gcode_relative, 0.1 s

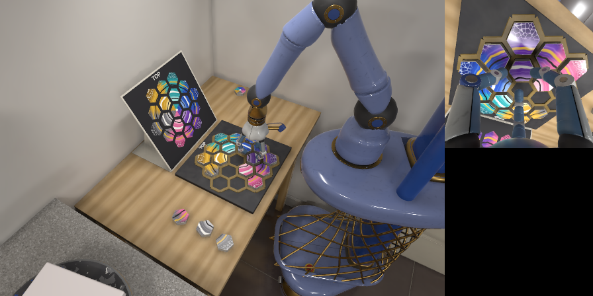R 396 -24 63, 0 0 -100, 36 93 0, 45, tips 0 -31 146, 26 15 147, -27 16 147. Base. Camera 374 728 892, 12 -66 -74, -99 -17 -1

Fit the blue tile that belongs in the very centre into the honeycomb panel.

G91 G1 X5.0 Y-18.4 Z2.0 A0.0 B-0.1 C-1.5 S49.1
M100 (thumb) 0.0 -1.2 0.0
M100 (index) 1.7 0.8 -0.1
M100 (middle) -0.9 0.4 0.0
